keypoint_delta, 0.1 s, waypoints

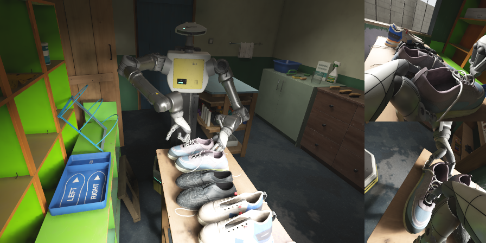R -3 572 959, -38 92 -6, 93 38 -3, 60, tips 10 0 134, 16 106 135, 7 47 80, -11 43 71. L 160 633 972, -77 63 -10, -11 2 99, 66, tips 12 -7 134, 28 -89 135, 9 -90 135, -10 -93 131. Base. Camera 869, 2 43 90, 100 -5 0

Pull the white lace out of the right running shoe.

R513502498484482500468494500t500500500i500496500m500500499r500499500 L506519500502500488500503517t505450488i495530494m497519497r499507500 B500500500
